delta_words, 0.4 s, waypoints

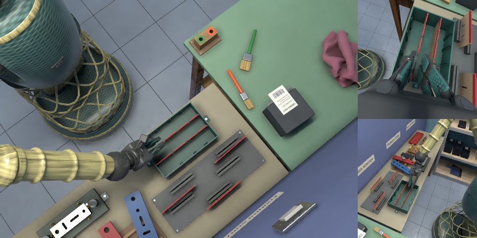R -91 1255 152, 46 81 36, 61 0 -79, 14. Camera 1343, -1 98 19, 100 1 0

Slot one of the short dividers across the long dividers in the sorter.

R right 27 up 31 near 59 tipleft 1
